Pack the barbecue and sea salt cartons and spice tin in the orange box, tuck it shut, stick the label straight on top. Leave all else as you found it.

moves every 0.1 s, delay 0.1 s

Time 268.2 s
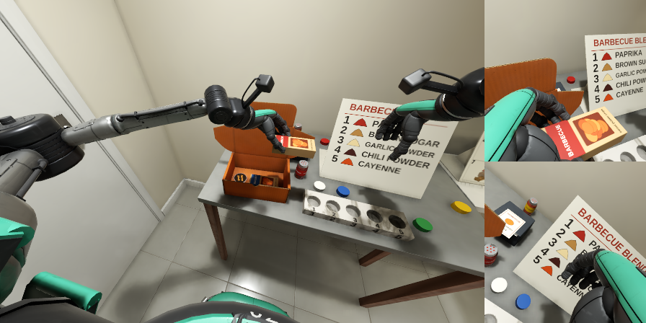C544 R595563330500600500525500597065t515506624i521587626m504586625r488587622l473589609e628538233 L534570342562575477462503407049t515485624i521420625m504421625r487423622l472425609e413543306 E514541

B488515517
B491510512
B495506507
hold
hold
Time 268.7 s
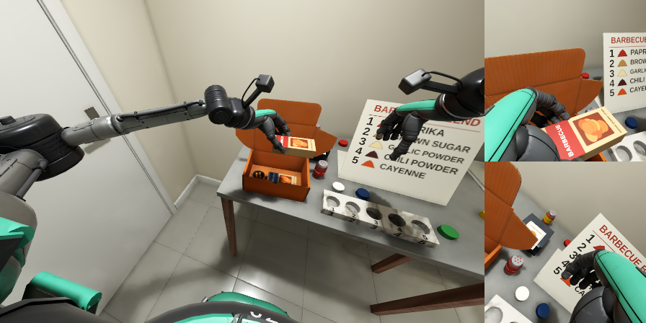C544 R595563330501600500525500597065t515506624i521587626m504586625r488587622l473589609e628538233 L534570342562575477462503407049t515485624i521420625m504421625r487423622l472425609e413543306 E514541

hold
hold
hold
hold
R500504500e500506501 L500504500e501512500
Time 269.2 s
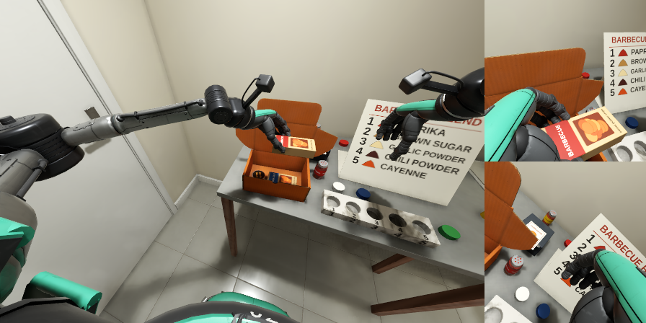C544 R595563330500600500525500597065t515506624i521587626m504586625r488587622l473589609e627537233 L533570342562575477462502407049t515485624i521420625m504421625r487423622l472425609e412543305 E514541

R501512501e500516502 L500512500e502529500
R500520501e500526504 L500521500e503542500
R500524501e501529503 L500525501e504546500
R500527500e501529502 L500528501499500500500e504546500
R500526500499500500500e502528502 L500526500e504542501
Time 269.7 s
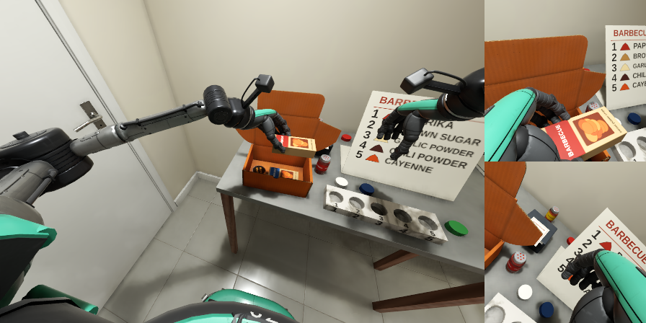C545 R595564329500600500525500597065t515506624i521587626m504586625r488587622l473589609e627540232 L533571341562575477463502407049t515485624i521420625m504421625r487423622l472425609e413551303 E514541

R500523500e502527503 L500523500e504538501
R500520500e502525503 L500520500e503535502
R500520500e502525502 L500520500e503534502
R500520500e502525502 L500521499e504535502
R500519499e502525502 L501519499e505536502
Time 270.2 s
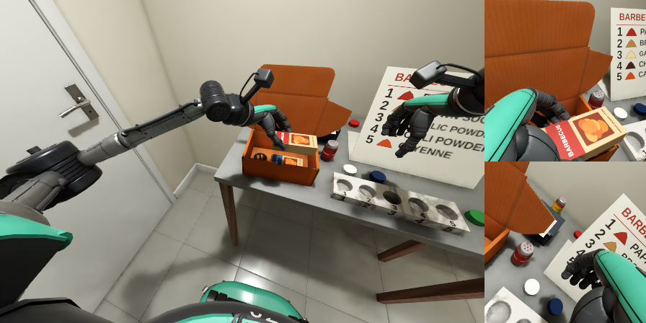C547 R594564325500600499525501597065t515506624i521587626m504586625r488587622l473589609e627541229 L532571337562575476463501407049t515485624i521420625m504421625r487423622l472425609e413558300 E514541

R500516499501500500500e502525503 L500516499501500500500e506536502
R500510499e502522504 L500510499e507534503
R500503499e501513503 Le507522501
R500498499 L500499499
hold
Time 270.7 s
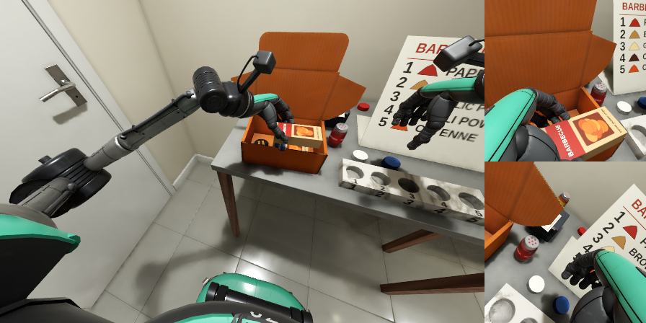C550 R592560320500600500525500597065t515506624i521587626m504586625r488587622l473589609e627541226 L531567332562575477463502407049t515485624i521420625m504421625r487423622l472425609e415564296 E514541

hold
hold
L503504511500501500500
L506508521
L508514528500502500500
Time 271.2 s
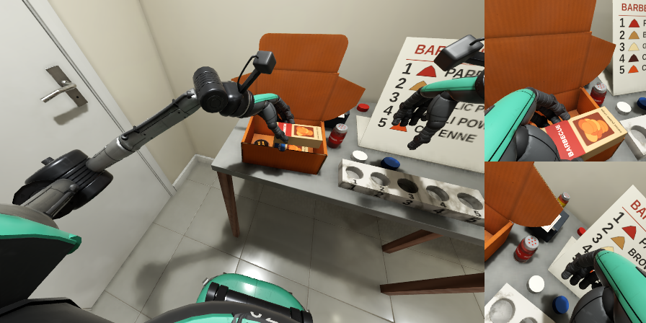C549 R592560320500600500525500597065t515506624i521587626m504586625r488587622l473589609e627541227 L531567334562575477462502407049t515485624i521420625m504422625r487423622l472425609e416564297 E514541

L508520529
L506528522
L503533512
L501533506
L501528503
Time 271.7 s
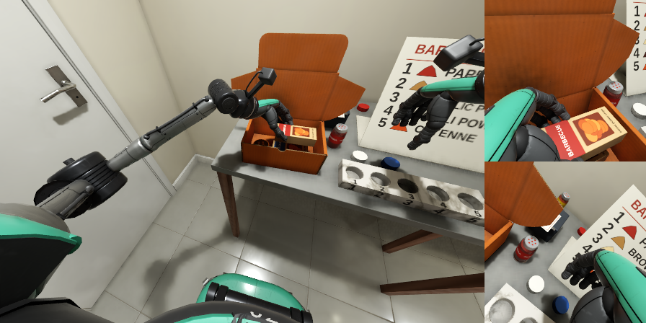C549 R592560320500600500525500597065t515506624i521587626m504586625r488587622l473589609e627541227 L535579345561575475460502408049t515485624i521420625m504421625r487423622l472425609e422568297 E514541

L500521501
L500515500
L499508500
L500503500
hold
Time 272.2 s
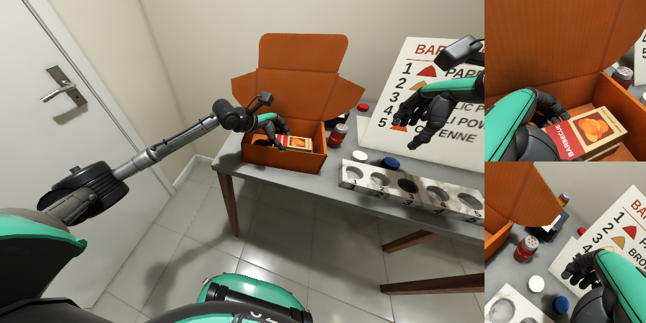C549 R592560320500600500525500597065t515506624i521587626m504586625r488587622l473589609e627541227 L535589346561575476461502408049t515485624i521420625m504422625r487423622l472425609e422571295 E514541

hold
L500500500t501490499i500506500m500503500r500501500
Lt499500500i500501500m500501500r500501500
L500498500t500501500i500499500m500499500r500499500l500499500
L500496500t500501500i500498500m500498500r500498500l500498500
L500490499t500501500i500498500m500497500r500497500l500497500
L500482498t500502500i500497500m500497500r500497500l500496500
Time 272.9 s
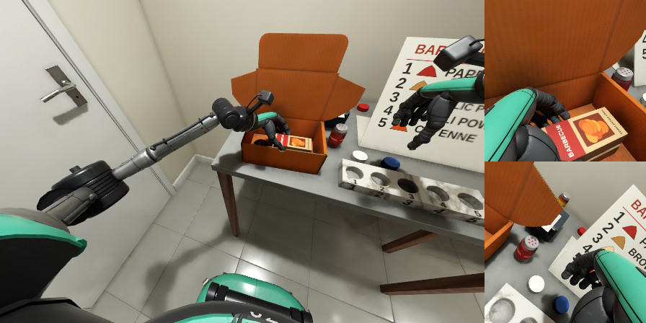C549 R592560320500600500525500597065t515506624i521587626m504586625r488587622l473589609e627541227 L535588346561575476461502408054t515488625i521418626m504420626r487422622l472423609e422571295 E514541

L499472496t500506500i500494500m500494500r500491500l500489500
L499465495t500505500i500496500
L498463493i500499500
L498466490500501500500l500498500e497486508
L497474491l500499500
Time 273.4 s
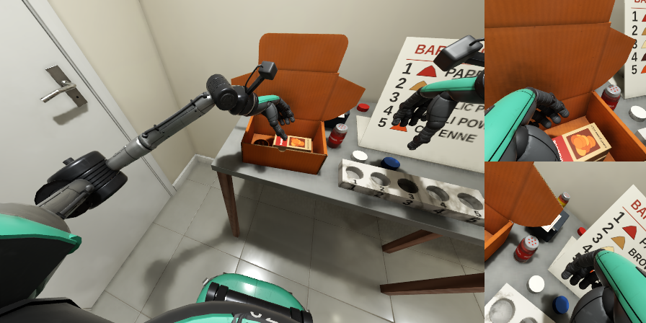C549 R592560320500600500525500597065t515506624i521587626m504586625r488587622l473589609e627541227 L534572344561575476461503408065t515493625i521413626m504413626r487413622l472412609e422567298 E514541

L498482493
L499490497
hold
hold
R498492507499500501500t500503500i500498500m500497500r500497500l500497500 L492494502499500502500t500498500i500502500m500503500r500502500l500501500
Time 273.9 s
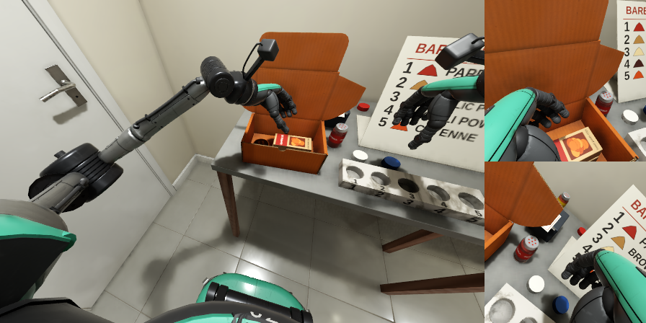C550 R592559320500600500525500597065t515506624i521587626m504586625r488587622l473589609e627541227 L533566341561575476460503408065t515493625i521414626m504413626r487413622l472411609e421563300 E514541

R495483515497500503500t500508500i500492500m500492500r500492500l500491500 L485488505499499504500t500492500i500507500m500508500r500508500l500507500
R490472526495500506500t500512500i500488500m500488500r500488500l500488500 L481485507500499505500t500489500i500511500m500512500r500512500l500510500
R487466536493499509500t500511500i500488500m500488500r500488500l500489500 L479484507499499506500t500489500i500511500m500512500r500512500l500510499
R484465545491498511500t500509500i500495500m500495500r500495500l500495500 L472478510499499508500t500491500i500505500m500506500r500505500l500503500
R482469550491498512500t500503500i500496500m500497500r500497500l500497500 L466472513498499510500t500497500i500504500m500503500r500504500l500504500
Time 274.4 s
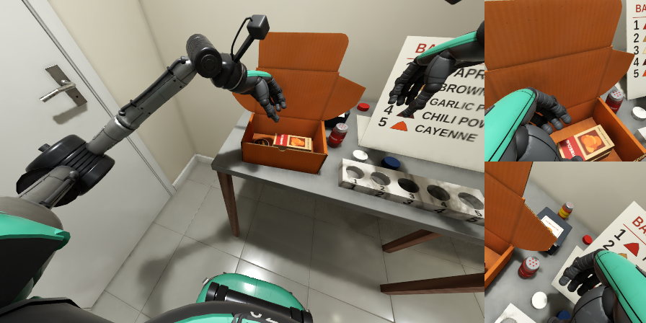C550 R588547332490599491524511597040t515519625i521574626m504573625r488574622l473576609e622540243 L525559344555580476462498408041t515482625i521425626m504427626r487425622l472423609e418559301 E514541

R483478547491499511500t500499500i500499500 L465472513497500510500t500497500
R485487540493499510500t500503499i500496499m500497499 L469475512497500509500t500497499i500504499m500502499
R488496530495499508500t500502500i500499500m500499500 L476480510498500507500t500498500i500501500m500501500
R491503521496500505500 L481482511498500507500
R492508516497500504500 L481479520497500509500
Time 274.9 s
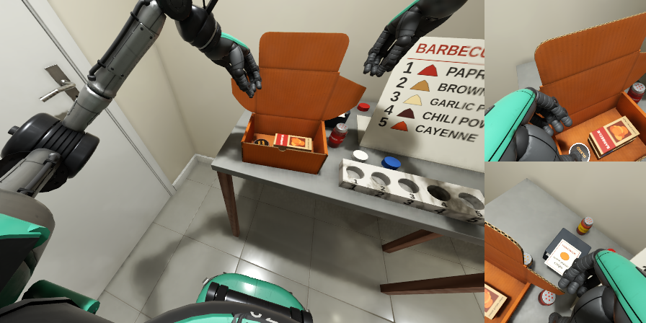C550 R580539352473593476518529594033t515522624i521571625m504571625r488572622l473574609e604530267 L509547351542586473463489408033t515477624i521429625m504429625r487428622l472425609e416548303 E514541

R491509514497500504500 L481475532496501511500
R494506509 L485478542495502512500
R498502503500500501500 L492486544495502512500
R501500500 L499496536496501511500
L503505525497501509500
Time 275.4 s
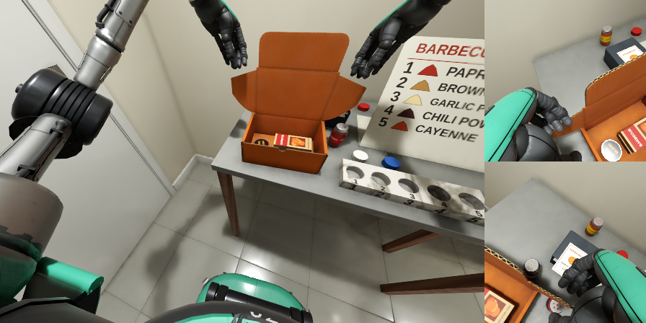C550 R577542357469591473516533593034t515522625i521571626m504571625r488572622l473574609e598528272 L501537369524590464465474410034t515477625i521428626m504429626r487428622l472425609e430534310 E514541

L504511518498501507500
L504514514498501506500
L503510508
hold
L500500500501500501500
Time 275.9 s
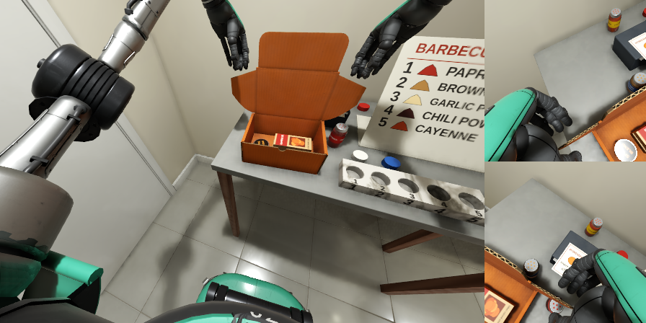C550 R577542357469591473516533593034t515522625i521571626m504571625r488572622l473574609e598528272 L502542376514591460466466412034t515477625i521428626m504429626r487428622l472425609e442528312 E514541

hold
hold
R498505500t500503500i500497500m500497500r500497500l500497500 L502505499t500497500i500504500m500503500r500504500l500503500
R496511501t500505500i500494500m500495500r500495500l500495500 L504511499500499499500t500495500i500506500m500506500r500506500l500505500
R495517501t500505500i500494500m500495500r500495500l500495500 L505516499t500495500i500506500r500506500l500505500
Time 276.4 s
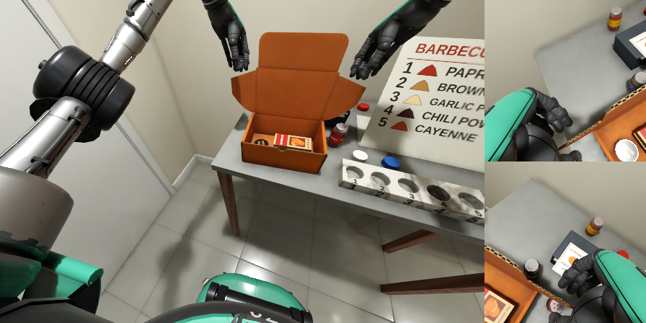C550 R576542357469591473516533593033t515523625i521570626m504571625r488572622l473573609e598529272 L502543376513591461466467412032t515477625i521429626m504429626r487429622l473426609e442528312 E514541

R494518501t500505500i500494500m500495500r500495500l500495500 L505518499t500495500i500507500m500506500r500506500l500505500
R495519501t500505500i500494500m500495500r500495500l500495500 L504519498t500495500i500506500m500506500r500506500l500505500
R496517501t500505500i500494500m500495500r500495500l500495500 L504517498t500495500i500507500m500506500r500506500l500505500e495508499
R496515501t500505500i500494500m500495500r500495500l500495500 L504514498t500495500i500507500m500506500r500506500l500505500
R497510500t500505500i500494500m500495500r500495500l500495500 L503510499t500495500i500507500m500506500r500506500l500505500
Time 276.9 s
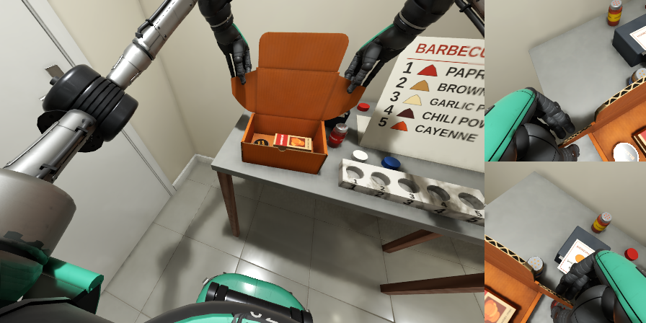C550 R574553358469591473516533593014t515532625i521560626m504561625r488563622l473564609e599534271 L505553376514591461467467412012t515468625i521441626m504440626r487440622l473435609e440534312 E514541

R499506500t500505500i500494500m500495500r500495500l500495500 L501506499t500495500i500507500m500506500r500506500l500505500
R500501500500501500500t500505500i500498500m500495500r500495500l500495500 L500502499500499500500t500495499i500506499m500506499r500506499l500505500
R499500498500505500500t500505500m500494500r500494500l500495500 L499500498500495500500t500498499i499503499m500501499r500506499l500507500
R499500496500510500500t500500499m500494499r500494500l500495500 L499500496500490500500t500494498i499505498m500501499r500506500l500510500
R498500494500517500500t500504498i499494498m500499498r500493500l500493500 L499499494500483500500t501492497i499505498m500501499r501501500
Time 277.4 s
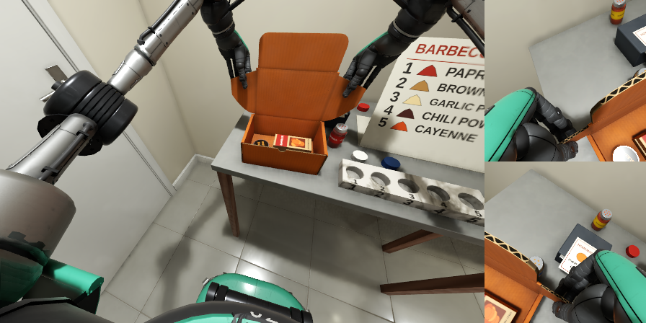C550 R573555358468591475521533592003t515537625i521556626m504555626r488554622l473556609e600536270 L505555375516591462471467410003t515464624i521447626m504446625r487448622l472444610e439536312 E514541

R498500492500523500500t501509497i499493498m500499498 L499499492500477500500r501502499
R496499491500528500500r500498499 L499499490500472500500t501492498r501503499
R495499490500531500500i500497499r500497499e505507495 L500499489500470500500t501493498r500503499
R493500491500531500500t502508498r501496498 L501500489499469500500i500503499
R493500492500531500500r501496498 L503500489499469500500
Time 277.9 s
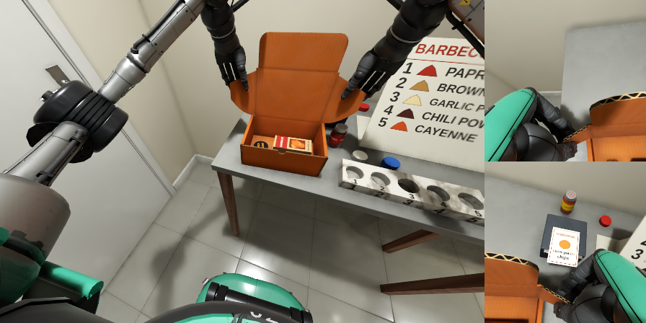C550 R571555354460591493559532574001t514537624i521552625m504554625r487552623l473550609e604539267 L505555371532591474514468406001t514464624i521449625m504447625r487448623l472450610e433539311 E514541

R491500493499531501500 L505500490500469500500t502493498e504498501
R490500494499532501500r500497499e496492505 L506500490500469500500r501503499
R489500495499531500500e497481505 L507500490499469500500e510493503
R489501496500531500500e496476505 L509501491499469500500e510485503
R488501496501530500500e494475505 L509501491500470499500e509478503
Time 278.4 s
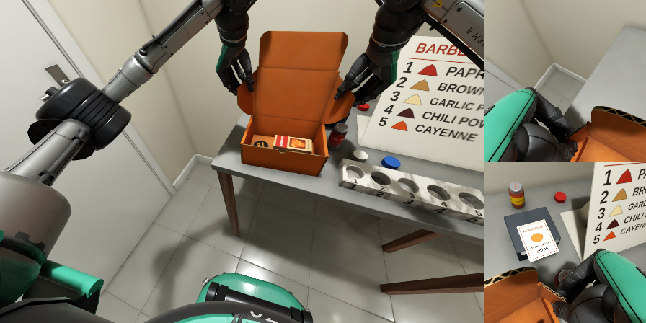C550 R567554352461591513588532536001t515538624i521553625m504554625r487552622l473550609e603536268 L507555367541591492558468425001t515463624i521448626m504447625r487449622l472451609e435538311 E514541

R488501496502529500500e492475505 L509501491501471499500e508477502
R489502495503527500500e493478504 L508502490503473498500e507479501
R489503494506524500500e495481502 L507503489506475497500e504483500
R490505492510520500500e501484497 L505505487509480496500e498494500
R491507489513516499500e506487493 L504507486511485495500e493503499
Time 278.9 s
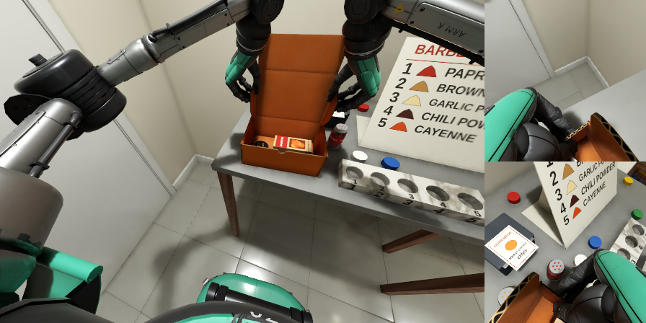C549 R563555350474590536595531491001t515538624i521554626m504554625r487551622l473550609e601525269 L510556364541589519587469461001t515463624i521447626m504447625r487450622l472451609e438528312 E514541

R492510486516510498500e512495489 L501511484515491494500
R493512484519505497500 L499513483518495494500
R495515483521501496500 L497516482520499494500
R496517484521498495500 L497517483520502495500
R496517486520497495500t500507498i500494498 L497518486520503495500e481526493
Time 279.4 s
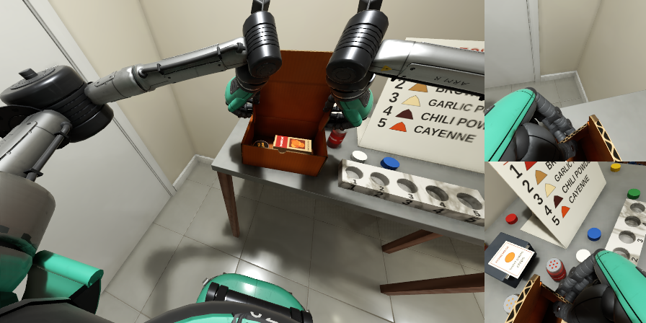C549 R560560344486575565594530485001t516538624i521554626m504554624r487551622l473550609e607523264 L510560356545575550589469466001t516463624i521447626m504447625r487450622l472451609e430532311 E514541

R497517488518497495500 L498519488519503496500e487539492
R497517490517497494500 L498519490518503497500e489542490
R497515491516497494500e503504497 L498517491516504498500e489536489
R498512494512497495500e501498499 L498514493513503499500e491526490
R499508496508497496500i499494498r501497498e500496500 L499510496509502499500e494517493
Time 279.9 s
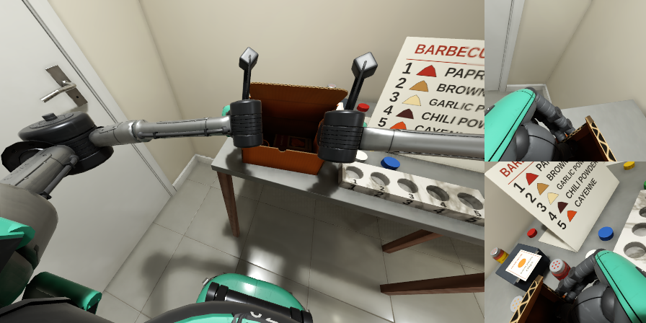C549 R558568337490550586598521499001t515538624i522554626m504554625r487551622l473550609e611528260 L508567350553550569584478451001t516463624i521447626m504447625r487449622l472451609e422548306 E514541

R499503499504498498500 L500505498505502500500e497508496
hold
Lt500494499i499506498m500502499
hold
Rt500505499i499495499r501498499 Lt500496499i500504499
R499499501499498499500t500502500i500498500r500499500 L501501501499501501500t500498499i500501499m500501500r500501500
R500498501498498499500t500499500i500501500m500501500r500501500l500501500 L501500502498502502500t500500499i500499500m500499500r500499500l500499500e499504498
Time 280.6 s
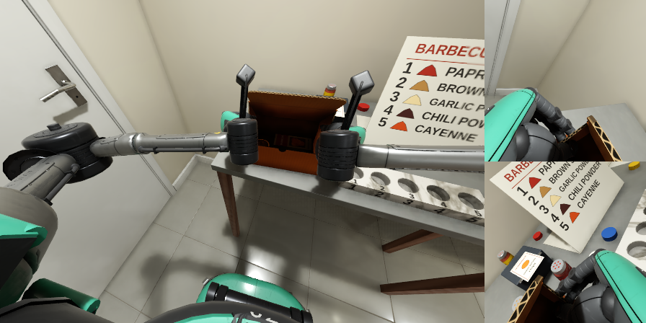C550 R558569336490546588598518502002t515537625i521554626m504554625r487552622l473550609e611527260 L507569349554545572584481449002t516463624i521447626m504447625r487449622l472451609e420552304 E514541

R501497502497497499500t500499500i500502500m500502500r500501500l500502500 L500499502498503503500t500501500m500498500r500498500l500498500
R501496502497497498500t500498500i500503500m500502500r500502500l500503500 L500498501498503503500t500502500i500498500m500497500r500497500l500497500e498504498
R500494497498498498500t500498500i500502500m500503500r500503500l500503500 L499495497499503503500t500503500i500498500m500497500r500497500l500497500e498506498
R499493491499498499500t500495499i500506499m500506500r500504500l500505500 L498493492t500506500i500493499m500493500r500496500l499493500e498507497
R498490486t500494499i500509499m500508500r500510499l499512500 L496491486500501501500t500511500i500486499m500489500r500485499l499483500e498507496
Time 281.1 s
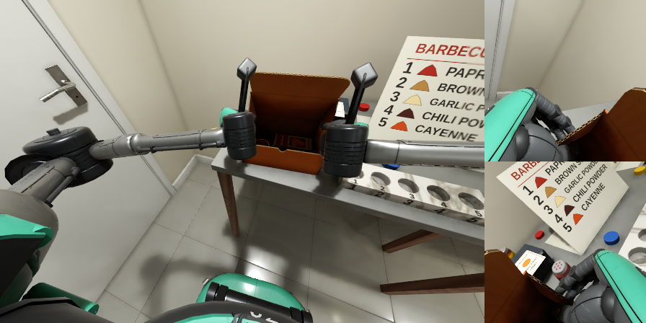C550 R558567336488549586599516505007t515535625i521558627m504557625r487555622l473553609e612525258 L507568349555549568582484446007t516466624i521443626m504444625r487446622l473448609e419554303 E514541

R496488482t500495500i500507499r500509499l498511500e501489496 L495489482t500511500i500484498m500488500r501477500l500485500
R495490484500500499500r500508499l500509500e499486499 L495491484t500506500i500491499r501487499l500490500
R497492488499499499500i499500500r500503500e500486497 L496491488501500501500i500498500l501493500
R504488495495496499500 L498490490502503505500r500503499
R511480501491492499500i500499500l500501500 L501485490504505510500t499500500
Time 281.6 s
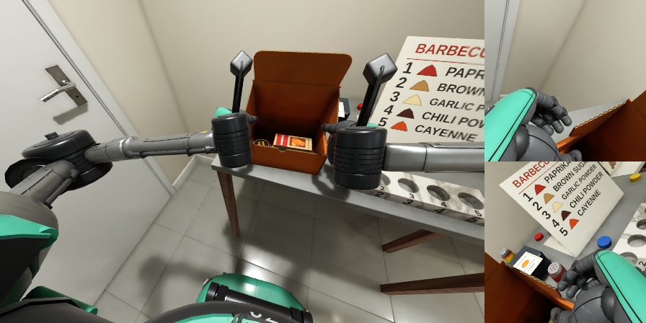C549 R557563328487550586599515507021t515529625i521566625m504565625r487566621l473566609e613520256 L505563341555550567582485445032t516477624i521428625m504430625r488427621l472430610e419556302 E514541

R519475506487487499500 L503479486506508516500e504481508
R524473511484482499500e521497460 L505473483508510520500e504458513
R526478516483479498500 L505471482509511522500e501437513
R525486520484478497500 L503471482509511523500e502433507
R521493523485477497500 L504472484508511523500e504444502
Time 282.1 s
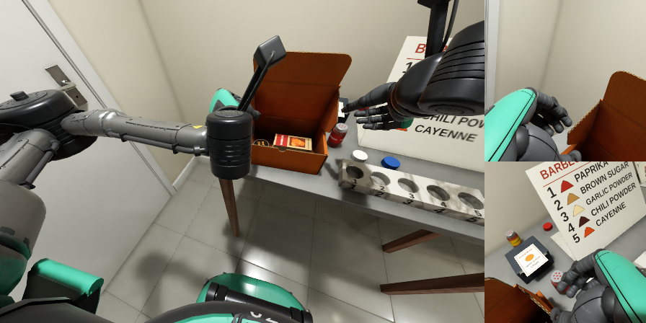C549 R567551333466570562593518531021t515529625i521565626m504565625r487566621l473567609e622517240 L506551333548557566570520432032t515477624i521429625m504430625r488429621l473427610e420539307 E514541

R516496525487476496500 L507472487508511523500e506458500
R511498527489475495500 L512474491508512523500e507469499
R507499529491475494500 L516476496508512523500e508472498
R504501530493475494500 L522479502509511523500e511475500
R501502529495474493500 L527481508509511523500e515476499
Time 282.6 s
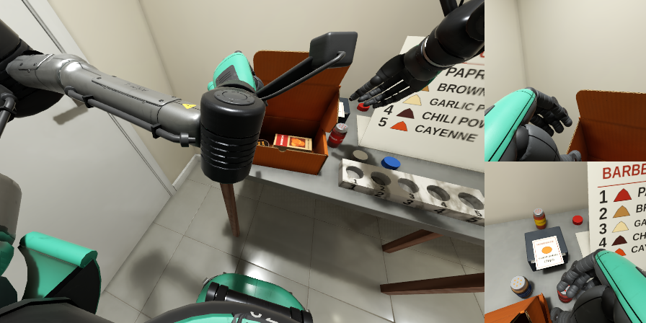C550 R573550344453583531577521561021t515529625i521565626m504565625r487566621l473567609e621516240 L510539328537564567543552426032t515477624i521429625m504430625r488429621l473427610e423517307 E514541

R496503529498474492500 L530482511509512523500
R492503528500474491500 L530482512509512522500
R488503525501477492500 L529482512508512521500
R487503521502481493500 L528483511508511520500e512482496
R488503517502485494500 L522487509507509516500
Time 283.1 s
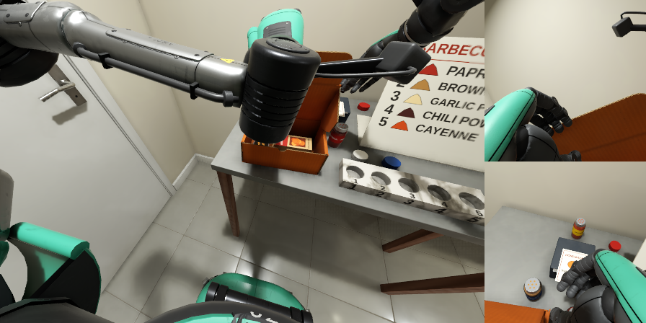C550 R571551358458590505542515589021t515529625i521565626m504565625r487566621l473567609e614516253 L526528334523566572497574433032t515477624i521429625m504430625r488429621l473427610e431506306 E514541

R490501514503488495500 L515491506505506510500
R490502512503490495500 L507496503502503505500
R491501511503491495500
R494500507502494497500 L500500500
hold
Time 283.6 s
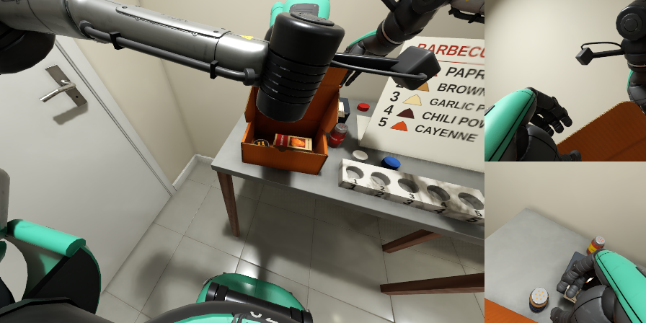C550 R566552365466594501524508597021t515529625i521565626m504565625r487566621l473567609e608517261 L531525336519564574482576438032t515477624i521429625m504430625r488429621l473427610e434502305 E514541

hold
hold
hold
R494506504 L500501503t500498500i500502500m500502500r500502500l500502500
R487513508 L501503506t500496500i500504500m500504500r500504500l500504500
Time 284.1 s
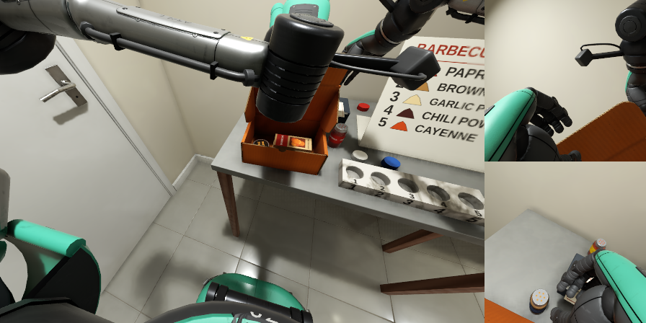C550 R566552366466594501523507597021t515529625i521565626m504565625r487566621l473567609e607517262 L531526336520564574482577438032t515477624i521429625m504430625r488429621l473427610e434502305 E514541

R477523513 L503506510499500500500t500496500m500504500
R471529517 L504508514t500496500i500504500m500504500r500504500l500505500
R468534518 L504509515499501500500t500497500i500504500m500504500r500504500l500505500
R468534516500500500500 L504510515t500497500i500504500m500504500r500504500l500505500e501504502
R468534512 L503511512t500497500i500499500r500504500l500506500
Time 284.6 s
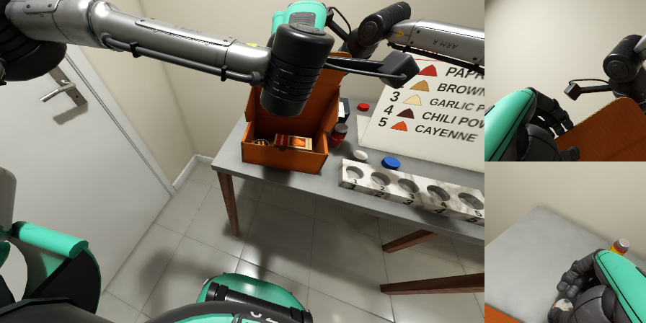C550 R553566374466594501523507597021t515529625i521565626m504565625r487566621l473567609e600521270 L533528342520565573482576438022t515471624i521435625m504434625r488435621l473434610e435504306 E514541

R469534509 L503512510t500497500r500504500l500506500
R472532506 L503510507499500500500t500497500m500505500r500504500l500506500
R474528501 L502507503501500500500t500497500m500499500r500504500l500506500
R481520497t500495501 L501507500503500499500t500496500m500498500r500498501l500506500
R489509496 L499504496505500498500
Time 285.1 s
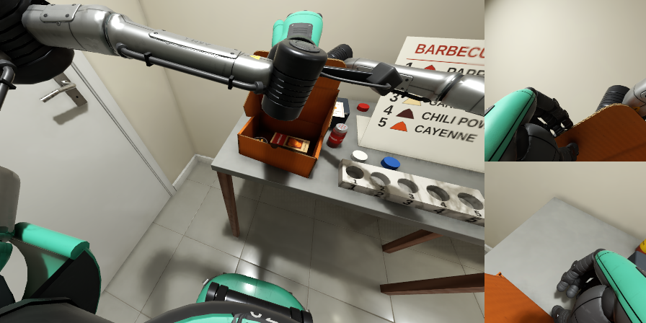C549 R539580377466594501523508597018t515532624i521565626m504565625r487566621l473567609e590528277 L534531345520564574482577439016t515467624i521434625m504438625r488440621l472442610e435505307 E514541

R494505496t501494501 L499507494510500497500t501496499i500502500m500502500r500501500l503497499
R496504497 L499510494515501495500t502494498i500503499r500501500e507507504
Rt501492501 L499512492520501494500t502494498i500504499m500503499e512508505
Rt501492501 L498513490523501493500r500502499l502501499e517510506
Rt501493501 L498515488524501493500m500501500r500503499e521516508
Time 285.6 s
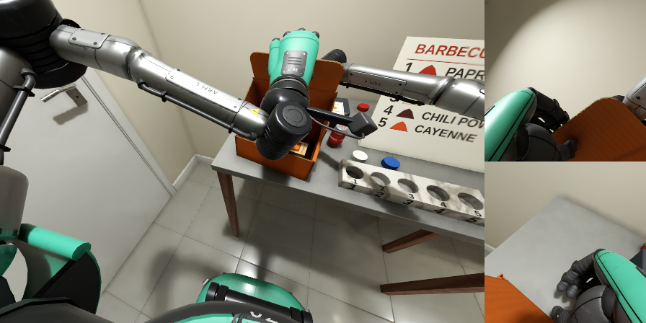C550 R537582376466594501523507597020t515530624i521565626m504565625r487566621l473567609e590528277 L533533342523540589488592462009t515462623i521437624m504439624r487436623l471436610e439507308 E514541

Re500496499 L498515488523501493500t501497499i500501500m500501500l502503499e518525510
L498517488519500494500t501496499i500501500m500502500e514532509
L498518488515500495500t501496499i500502500e511531507
Rt500498500 L497525485509501497500t501496499m500503499e508534505
Rt500499500 L497531483504501499500t500496498i500504499m500504498e500542504
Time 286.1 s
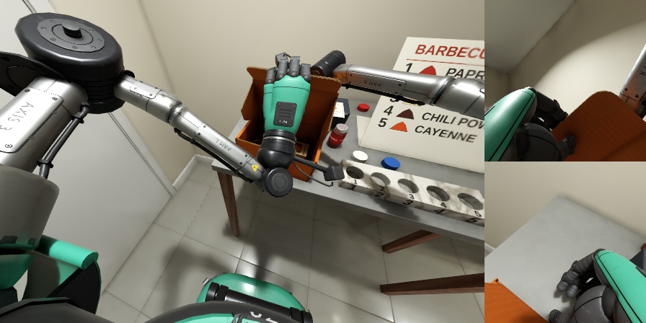C549 R537583376466594501523507597024t516526625i521565626m504565625r487566621l473567609e590528277 L531539336526504596498600496004t516457622i521438625m504438626r487434623l470437609e447519312 E514541

L497537482t500495499m500505498l502501500e496551502
Rt500501500 L497539482t500495498i499505498r501504498e495554498
Rt500503500 L496533485501500499500i499505498m501505498r500503499l501500500e496544496
L497524488t501494498i499507498m501506498e498530495
Rt499502500 L499515493t501492497i500508498e499517497
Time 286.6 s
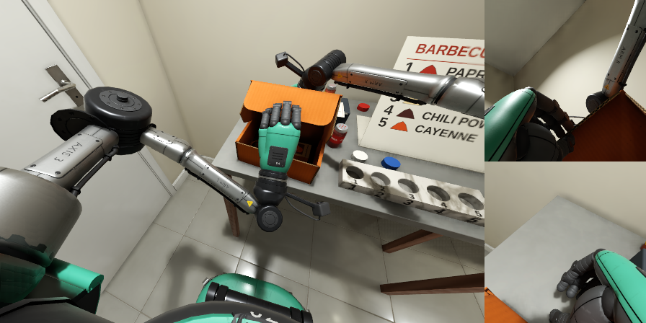C550 R537583376466594501523507597023t516527625i521565626m504565625r487566621l473567609e590528277 L529555327527501596499600499004t516456621i521437625m504437626r488440621l472438609e445542312 E514541

R500500500 Lt501490495i500510497m500509497r500501500
Rt500501500 L501505498t500489495i500512497m500511496
Lt500488494i500513496r500501500
L501504499498501501500t501487494m501512495r500502500
L501501501497501501500t501487494i500512496m501508497
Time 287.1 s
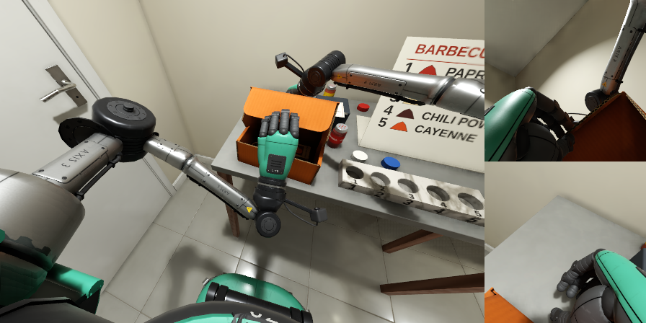C549 R537583376466594501523507597021t515529625i521565626m504565625r487566621l473567609e590528277 L529558326527500596499600500002t516454621i521437625m503438626r487441621l473439609e445546311 E514541

L502500505496500502500t501486493r501502499l500501500e493504499
L504500509494500503500t501484492r501503499e491506498
L505500511493500503500t501483492i499512496m501508497e491506498
L504500511494500503500t501482491r500501500l500501500e492504498
L503501509494500502500t501480490i499513496m501509497r500501500e493505498
